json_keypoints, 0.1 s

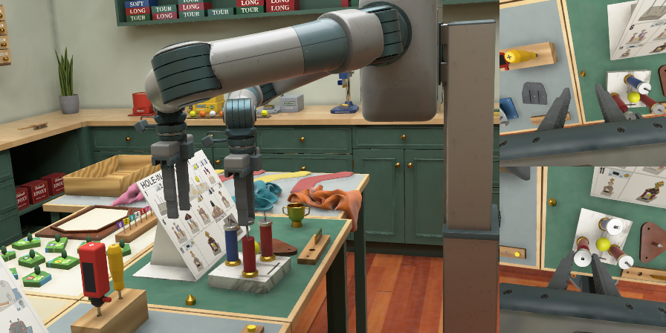R 399 183 184, 0 0 -100, 0 -100 0, 36. L 521 301 237, 0 0 -100, 1 -100 0, 52. Base. Camera -126 1547 642, 34 -91 -22, -94 -34 -6
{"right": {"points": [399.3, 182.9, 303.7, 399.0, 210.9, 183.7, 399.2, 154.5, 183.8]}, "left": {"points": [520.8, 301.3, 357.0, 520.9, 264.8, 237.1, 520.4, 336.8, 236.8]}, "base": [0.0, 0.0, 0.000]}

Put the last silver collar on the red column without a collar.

{"right": {"points": [399.0, 181.8, 297.7, 398.8, 205.1, 177.7, 399.0, 158.6, 177.7]}}
